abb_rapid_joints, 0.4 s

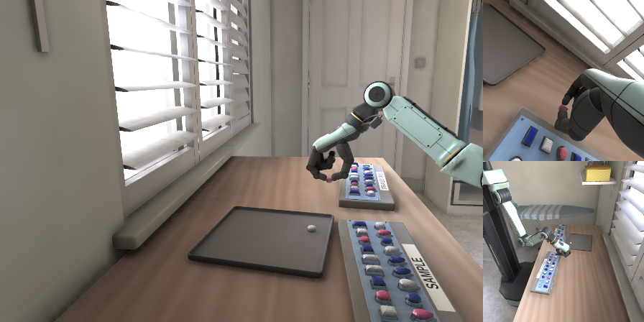R joints 23 15 112 15 -92 -19, 607 -152 51, 0 1 -100, 100 2 0, 3, tips 22 39 129, 24 69 131, 8 53 80, -13 50 71. Torso joints 533. Base. Camera 534 831 333, 31 -93 -22, -95 -31 -3
MoveAbsJ [23.5,15.4,111.6,15.0,-92.4,-19.3], vmax, fine, tool0;
g_MoveTo 2.9;
Set_thumb [22.3,38.6,129.1];
Set_index [24.3,68.6,131.0];
Set_middle [8.4,52.6,80.4];
Set_ring [-13.4,50.5,71.1];
Set_torso [533.1];
Set_base [0.0,0.0,0.0];

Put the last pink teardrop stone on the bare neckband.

MoveAbsJ [24.6,13.5,114.5,4.8,-91.2,-6.6], vmax, fine, tool0;
g_MoveTo 0.6;
Set_thumb [22.7,41.8,127.7];
Set_index [25.4,65.5,129.7];
Set_middle [8.4,52.6,80.3];
Set_ring [-13.4,50.0,71.6];
